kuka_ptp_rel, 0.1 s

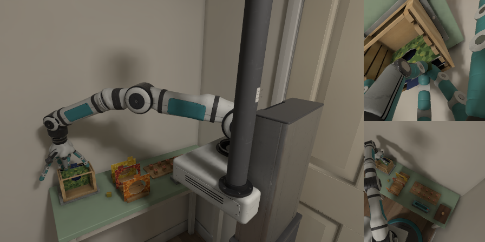R joints -35 74 39 -8 62 47, 703 410 141, 14 -5 -99, 98 -14 15, 0, tips 0 -5 145, 100 -33 140, 6 7 148, -5 7 148, -89 -29 145. Torso joints 793. Camera -306 628 711, 68 -65 -34, -68 -73 2

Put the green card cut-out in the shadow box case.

PTP_REL {A1 -0.01, A2 0.36, A3 -0.55, A4 0.01, A5 0.20, A6 -0.03}
GRIP(2.8)
